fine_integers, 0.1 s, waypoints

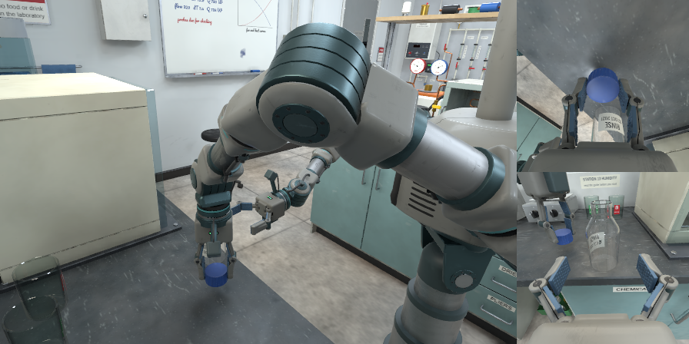R 475 -103 76, 69 72 -9, 72 -69 0, 96. L 492 71 60, -1 0 -100, 98 20 -1, 45. Camera 355 590 505, 10 -92 -38, -99 -12 3
47465,-10350,7610,-18360,-7851,-16708,9570,49193,7096,6012,-19836,-24224,63,4495

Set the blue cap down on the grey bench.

45619,-12078,9343,-18322,-7972,-16728,9573,49250,7169,2924,-20058,-24131,16,3559
